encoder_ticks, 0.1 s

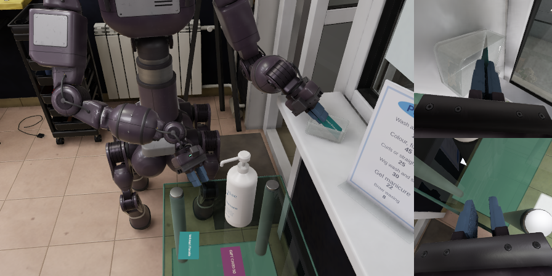R joints 39 14 -68 82 -7 -50 -122, 534 97 702, 63 35 -69, 50 -87 1, 21. L joints 8 22 7 118 -19 -83 -44, 533 466 905, 52 63 -58, 40 42 82, 2. Torso joints 233. Camera 1250 -7 1480, -76 14 -64, 18 98 0
2487,2203,1278,2985,1972,1478,661,21,2141,2295,2127,3391,1827,1102,1551,2,233

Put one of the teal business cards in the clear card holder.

2487,2203,1277,2980,1971,1478,661,21,2141,2288,2130,3384,1820,1111,1565,0,233
